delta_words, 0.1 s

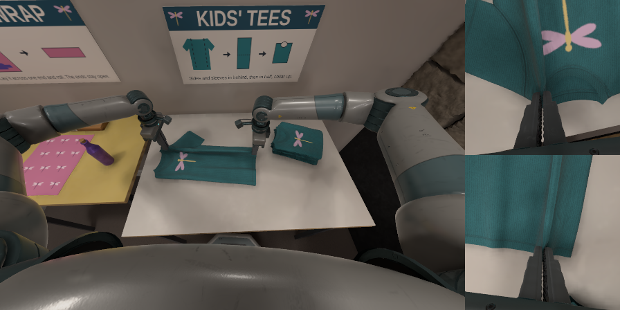R 107 617 433, 0 100 1, 7 -1 100, 4. L -333 616 463, 0 100 0, -7 0 -100, 4. Base. Head 3 56. Camera 668, 0 83 56, 100 0 0

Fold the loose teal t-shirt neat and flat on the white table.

R left 1 up 27 near 23 tipaway 0 close 4 L left 2 up 26 near 23 tipaway 0 open 2 B500500500
